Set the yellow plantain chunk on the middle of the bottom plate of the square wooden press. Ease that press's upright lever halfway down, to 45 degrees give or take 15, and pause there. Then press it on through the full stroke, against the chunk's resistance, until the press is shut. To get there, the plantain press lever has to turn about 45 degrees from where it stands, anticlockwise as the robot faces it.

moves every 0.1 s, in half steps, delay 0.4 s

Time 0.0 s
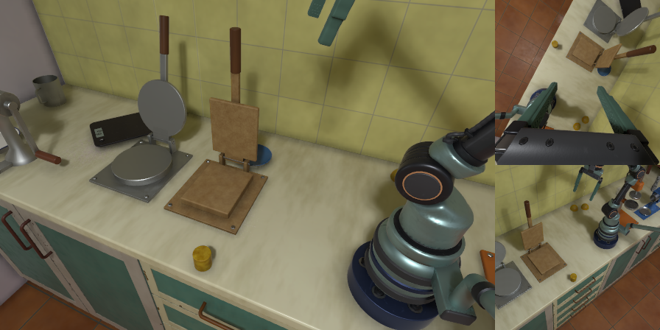C539 R527528367476596516498483599080

hold
R492518496
R480548490500498503497
R468572484500496507500
R460588480500494507495
R456596478500494507500
R455600477499496508500
R456598475499496508500
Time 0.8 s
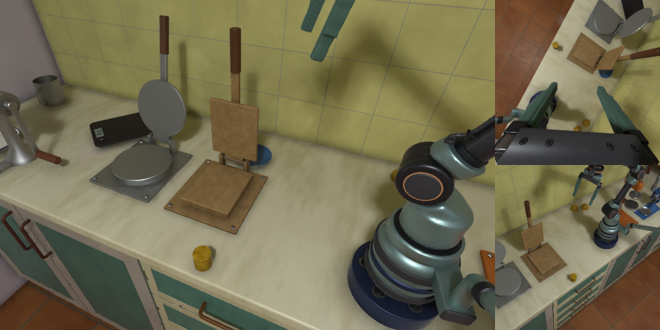C539 R523537365474595516497483598077

R453596475498496507496
R452596474498498507500
R453598475497498510500
R453598475497498510500
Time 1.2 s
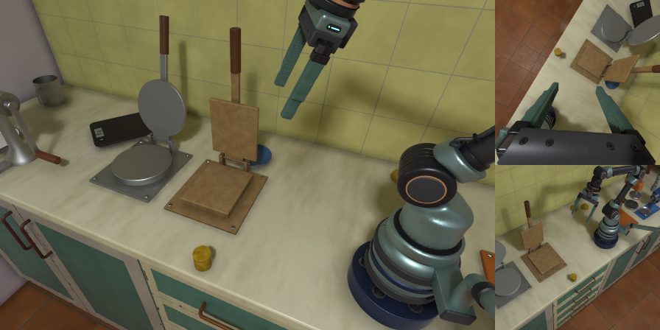C539 R514559360468594514495483598075

R452596474496500508496
R454598472496500508500
R455598474496500508500
R455598474496500508500
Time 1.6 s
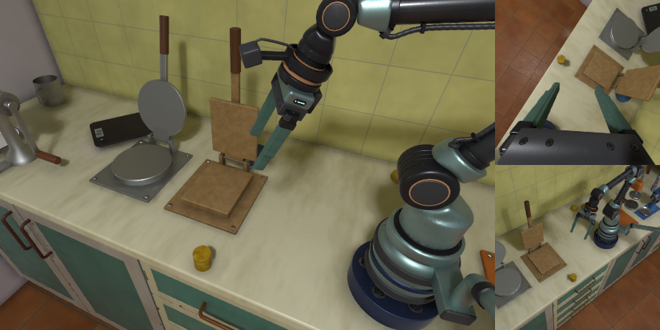C539 R504581355462592512494484599071

R457598473496500508496
R459596473496502508500
R462592476494502509500
R468580481496502508500
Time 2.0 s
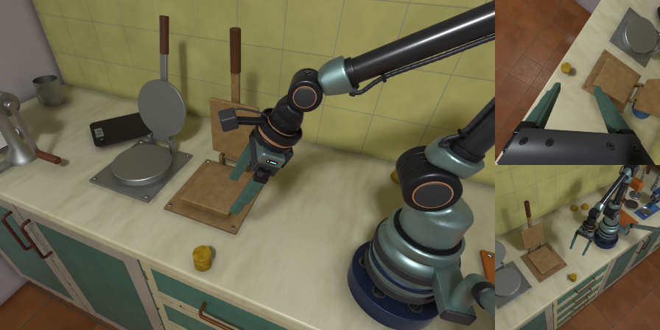C539 R495603350458590510495487599067

R475560487496502505500
R483536491
hold
R499502498
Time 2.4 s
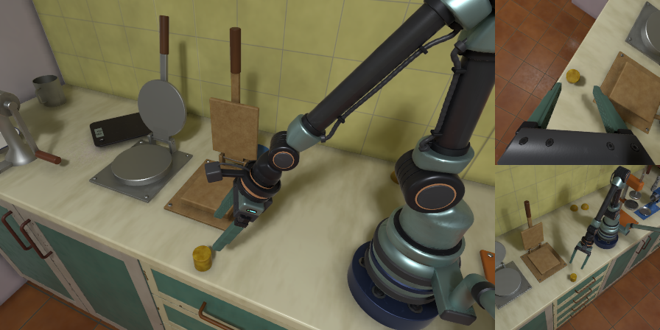C539 R487623345453588507497490599063

hold
R500502500500500500497
R493516500500500503500
R481536502502500509500
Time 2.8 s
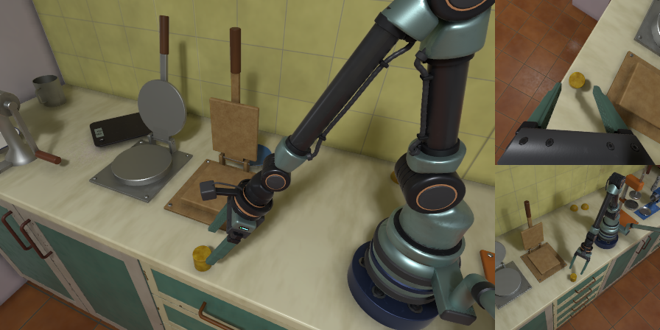C539 R485627344452587507497491600063

R474548502501500512497
R472548503501500512500
R478540504500500507497
R484530502
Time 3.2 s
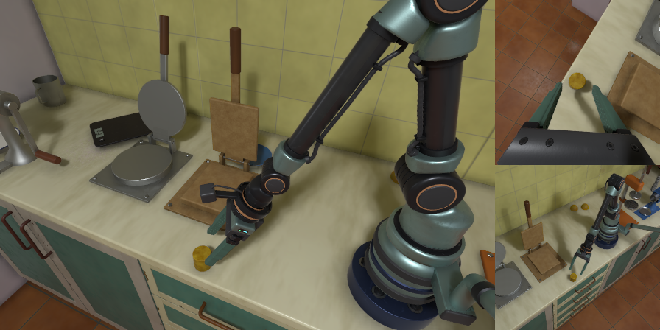C539 R483631344449586507498491600060

R491520502501500502500
R497508500
R500500500500500500500
R500500500500500500497
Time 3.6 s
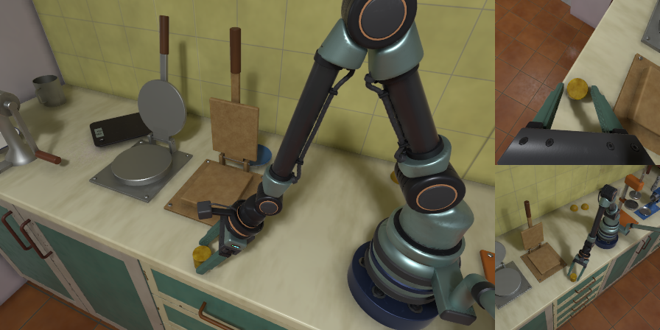C539 R479640345445583508498490599054

R500500500
R500500500500500500497
hold
R500500500500500500497
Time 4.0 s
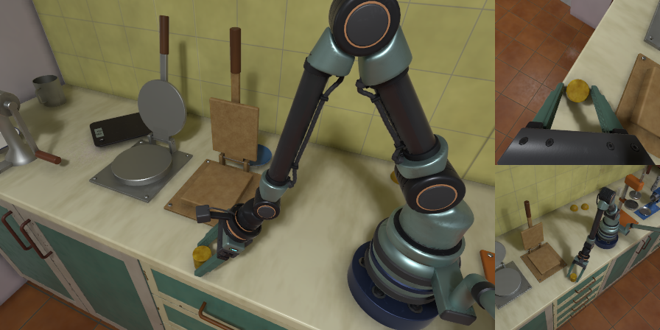C539 R478641345444583508498490599051

hold
R502500499500500500497
hold
R500500500500500500497
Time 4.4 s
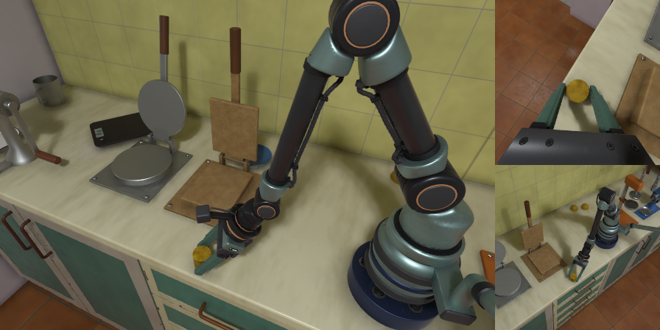C539 R478641345444583508498490599045

hold
R500500500500500500497
hold
hold
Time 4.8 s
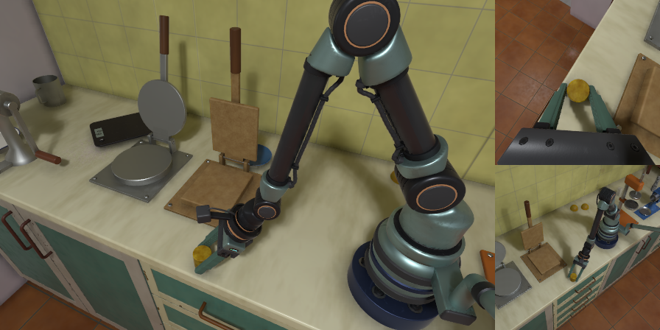C539 R478641345444582508498490599039

R500500500500500500497
hold
hold
R499480516500504500500
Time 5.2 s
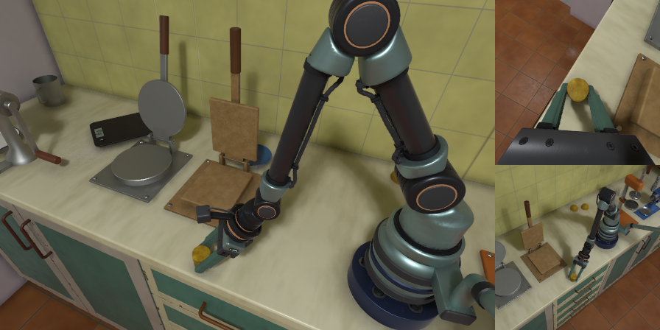C539 R478641345444582508498490599037

R501462534500510500500
R504452558500516500500
R508452580500522500500
R510456593501526502500
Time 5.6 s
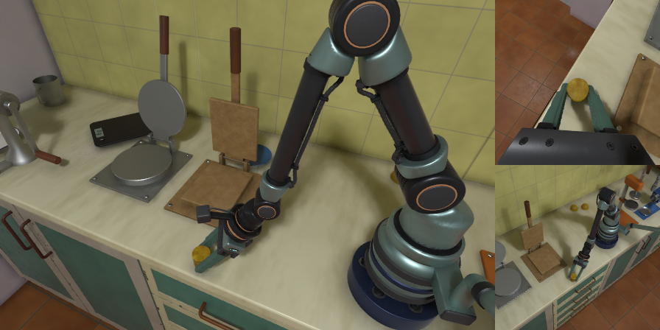C539 R478641345444583508499490599037

R511464600501526502500
R510472603500526500500
R511480604500526500500
R510492603501524502500
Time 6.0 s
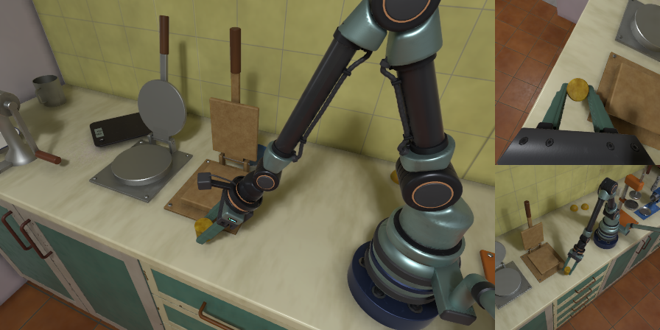C539 R479630361446582516515490598037

R510504596501522502500
R510514583501518502500
R510520570501514502500
R510524556500512500500
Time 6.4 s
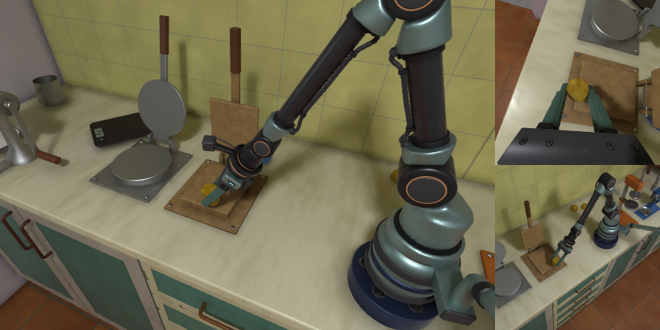C539 R481625380449582525531490594037

R507526542500508500500
R506526528500506500500
R504520515
R503512508
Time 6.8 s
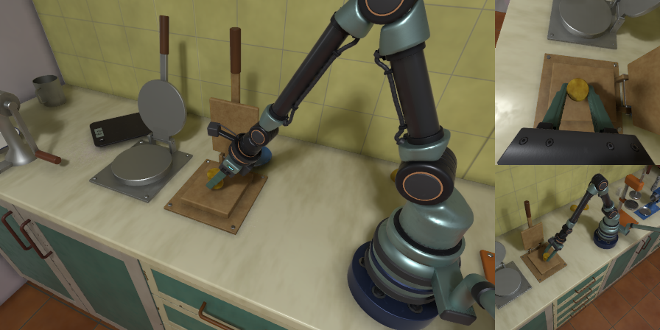C539 R483630398453582533544490589037

hold
hold
hold
R500500500500500500527
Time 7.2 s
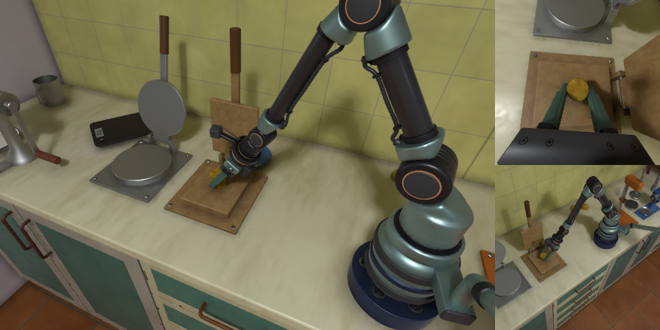C539 R484634402454582534547490588037

hold
hold
hold
hold
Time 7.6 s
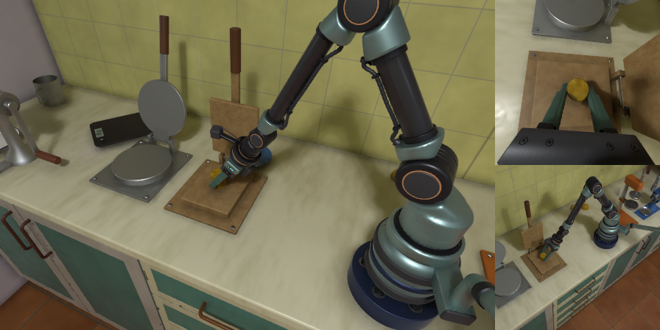C539 R484634402454582534547490588037

hold
R503484498
R508456494
R515428493
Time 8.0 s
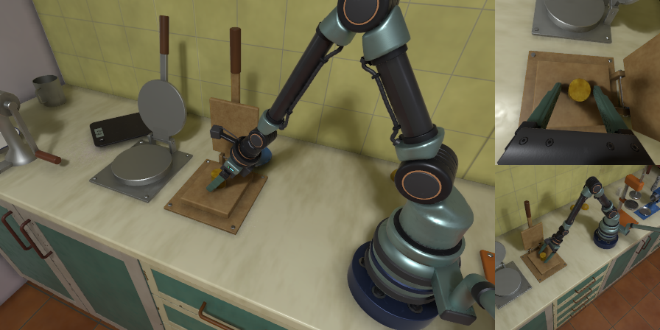C539 R484634402454582534547490588064

R516408495501502502500
R517400499
R519398505500504500500
R521398511500506500500
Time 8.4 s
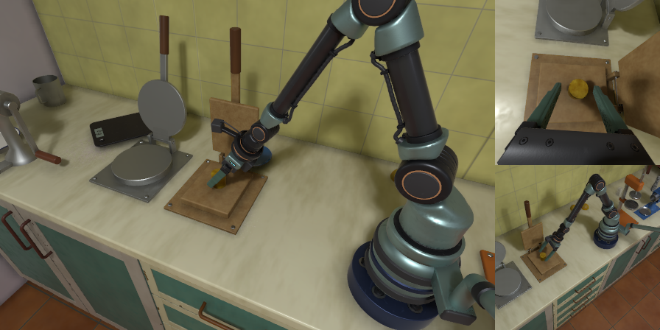C539 R485625401454582534547490588064

R524398515500506500500
R526400518500508500497
R528404524500508500500
R530406533500510500500
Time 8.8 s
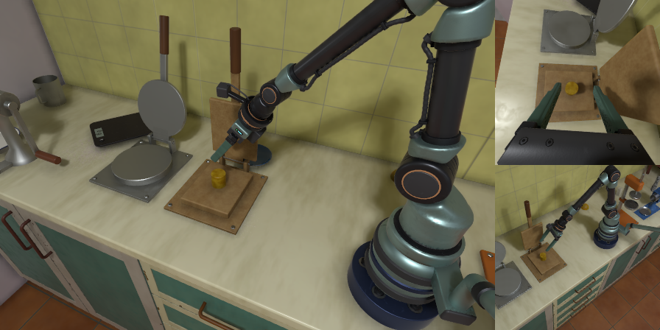C539 R489602402454581536549490586064

R530408540500512500500
R526410551500514500500
R519416561500514500500
R505428566501512502500
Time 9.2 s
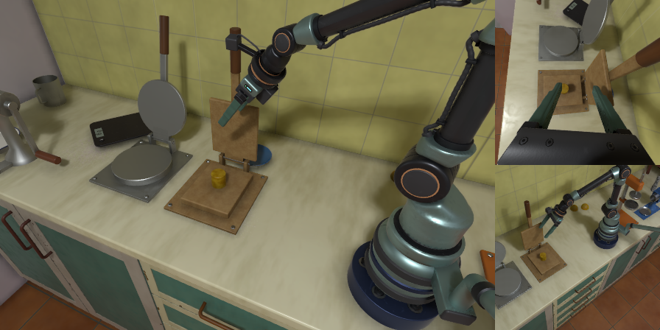C539 R495581407457581539555489583061

R490440570503508500500
R480458563502504499489
R476474548500502500500
R480488530501502502500
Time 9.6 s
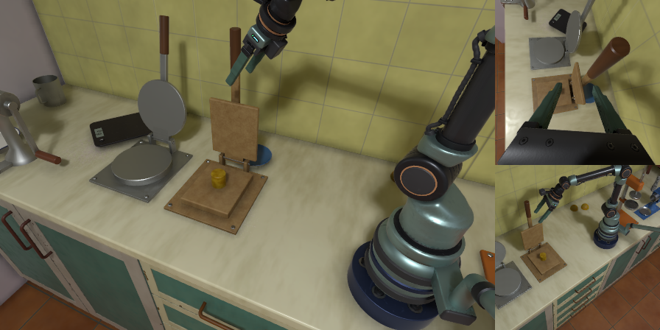C539 R498562419460581543563490577061

R492496513
hold
R500500500
R500500500500500500475
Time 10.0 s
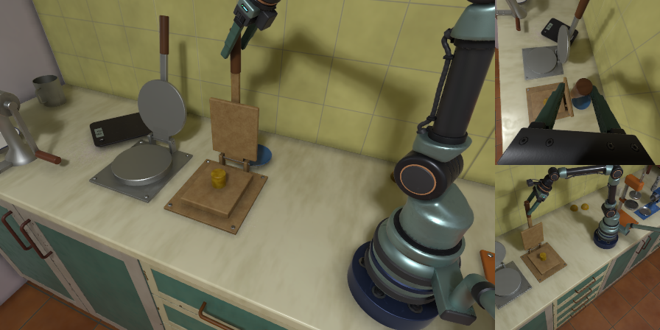C539 R494556430462581544565489576050

hold
hold
hold
R501500504502498499495
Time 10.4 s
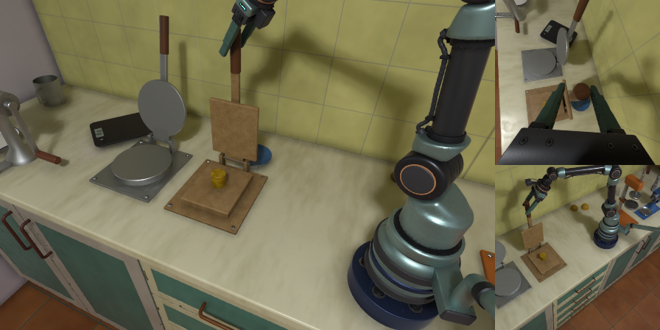C539 R494556430461581545565489575028

hold
hold
hold
R497500492502496499500
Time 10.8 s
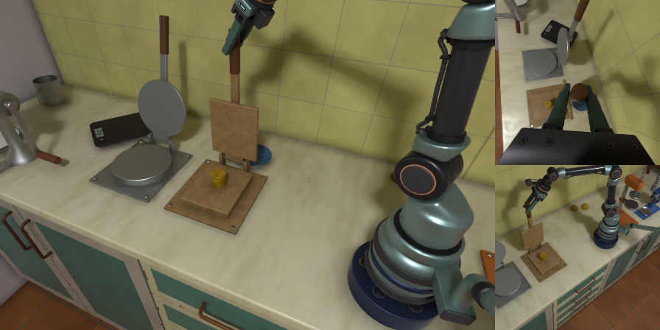C539 R493556429461581544565490575028

R488500471502490499500
R484500462506482495500
R482502456508474491500
R483504455510470490500
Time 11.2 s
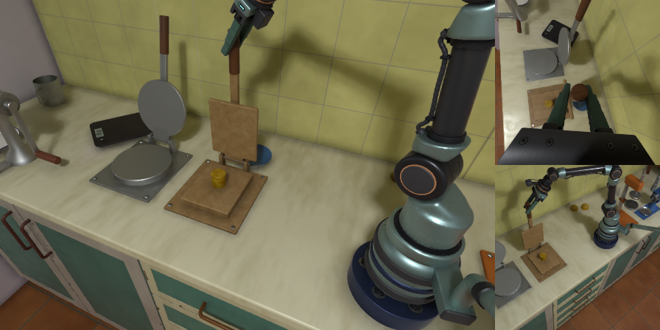C539 R492556427461581543564490576027

R484506459512468489500
R482508456510466487500
R482508456510466487500
R480510457512466489500
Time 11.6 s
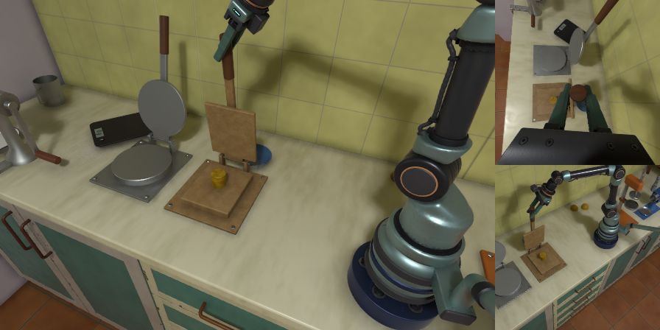C539 R488556418457581541550483585026

R479512456513466490500
R479514456513466490500
R480516455512466489500
R478518451513466490500
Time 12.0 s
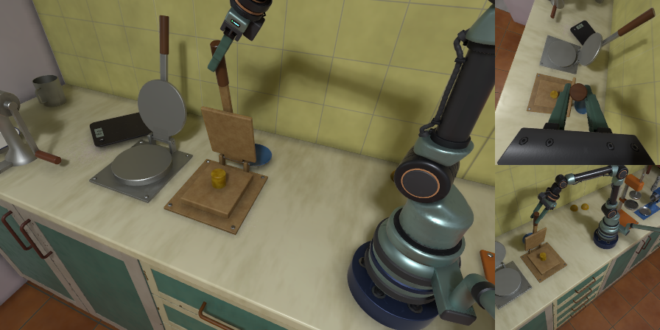C539 R484558408455581537525472593026

R478522451511466492500
R476526448511466492500
R475530444511466492500
R475534441511466494500
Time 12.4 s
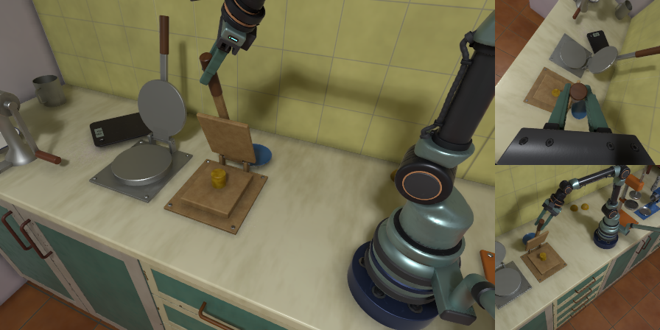C539 R479561398452581532498462592026

R474536442511468494500
R476538445508472494500
R478536451508476497500
R482528463506482498500
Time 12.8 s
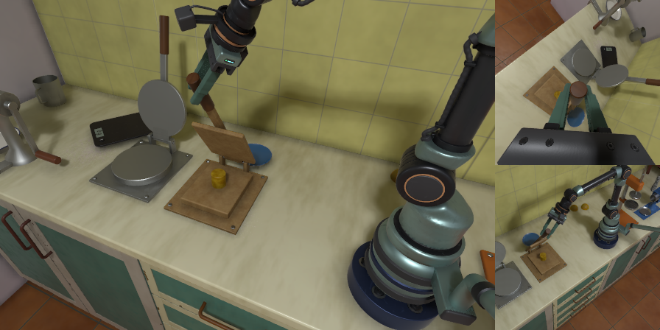C539 R474568386449581527473455585026

R487522472503488498500
R493510485
hold
hold
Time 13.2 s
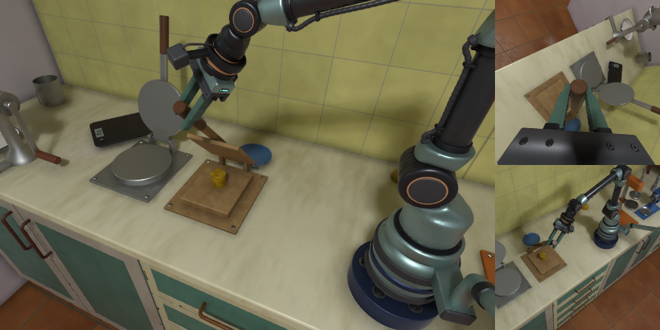C539 R470575376447582522457451576026

hold
hold
hold
hold
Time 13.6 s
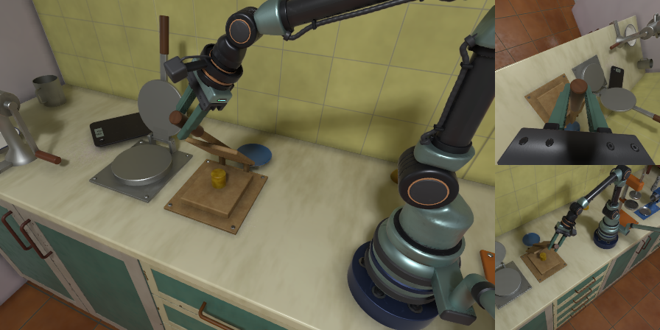C539 R469577375447582521454451574026

hold
hold
hold
hold
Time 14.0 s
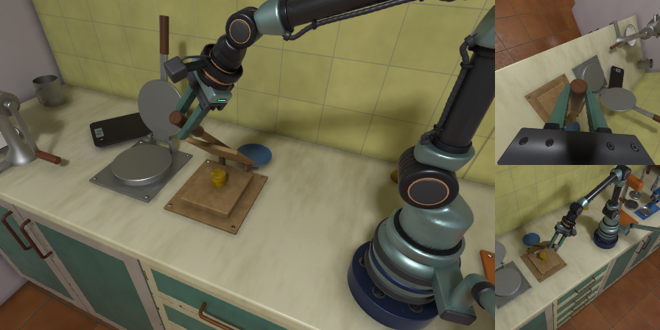C539 R469577375447582521454451574026

hold
hold
hold
hold
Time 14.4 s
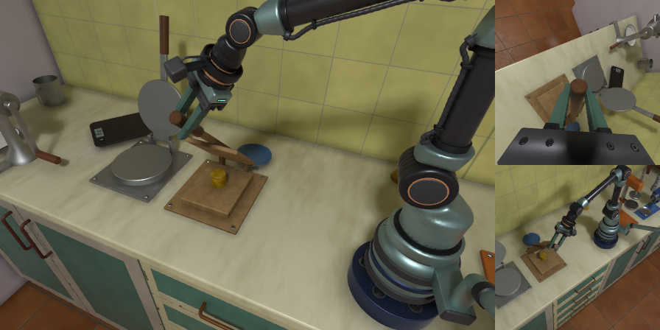C539 R469577375447582521454451574026

hold
hold
hold
R493512485502494499490
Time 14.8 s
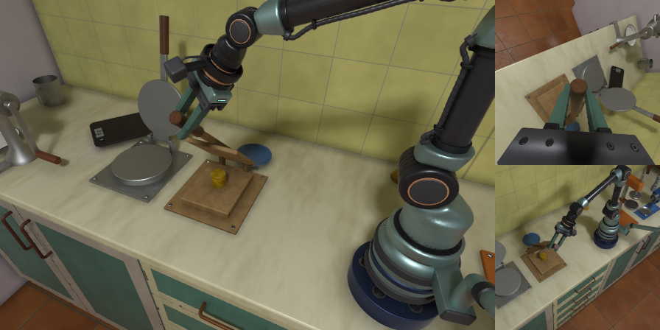C539 R469577375446582521454451574026

R487528470504488499490
R481542459504482499490
R479552453506480498500
R478560451506478498500
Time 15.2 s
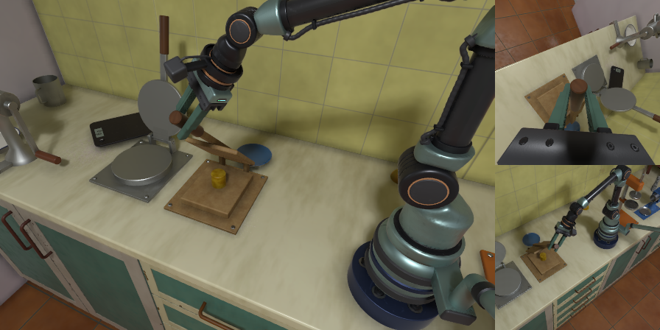C539 R469577374446582521454451574026

R476564453506480498500
R479564456504482499500
R481562462504484499500
R483556468503486500500
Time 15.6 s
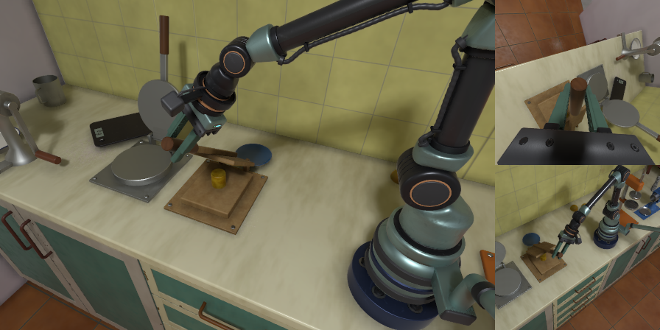C539 R465588364445582516443448564026

R485550474503488500500
R487542480503492500500
R491536484501494502500
R490532487501494502500
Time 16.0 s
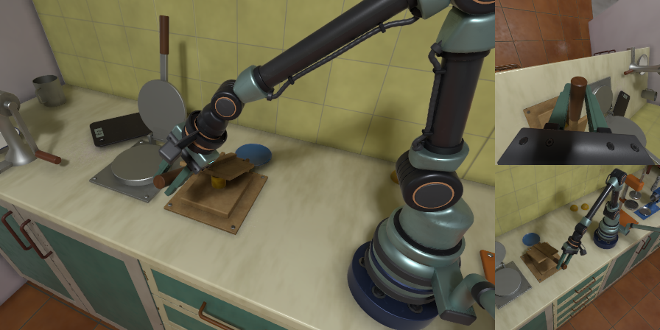C539 R462600357444582512435447555026

R492534489503494500500
R492536489503494500500
R493540488503492500500
R496546488503492498500
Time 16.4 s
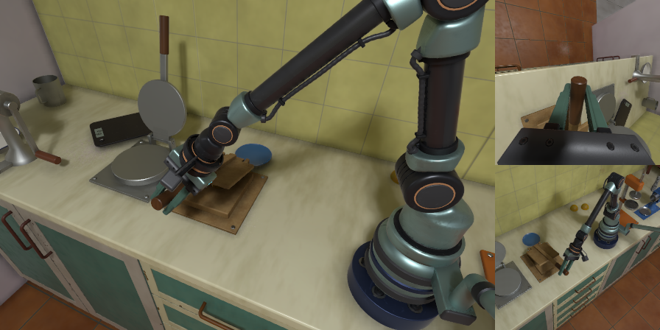C539 R460609354443582511432446549025

R499552488504490495500
R506556488505490494500
R508540494504492499500
R506536495504492499500
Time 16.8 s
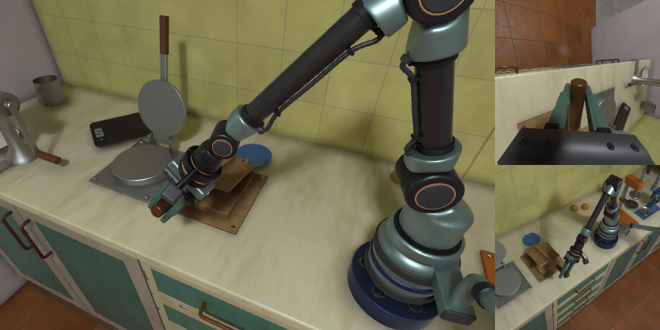C539 R458613352441580510432444547026

R507536492503492498500
R506534495503492498500
R506534495503492498500
R506532495504494499500
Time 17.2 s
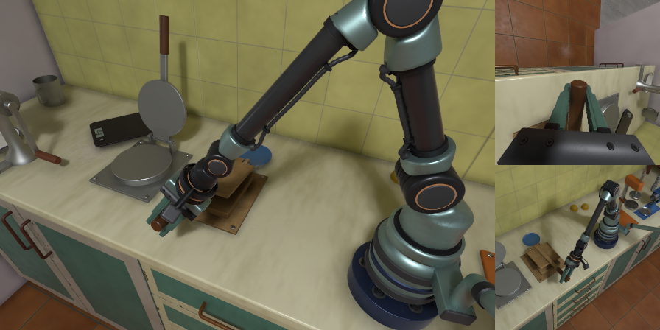C539 R457623350442581509428444541025

R508530497504494499500
R508526497503494498500
R508524497503494498500
R506522498
